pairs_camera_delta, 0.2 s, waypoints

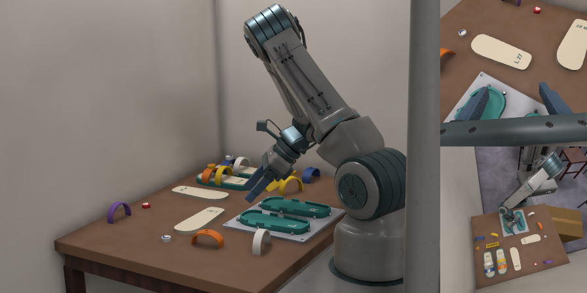R 74 110 1801, -64 73 22, 1 -28 96, 81. Base. Camera 665, -5 -96 -27

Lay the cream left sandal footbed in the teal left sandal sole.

position x=-21 y=+2 z=-3 rotation rx=-0.5 ry=-9.0 rz=-2.6 | base forward=+0 left=+0 turn_left=+0.0
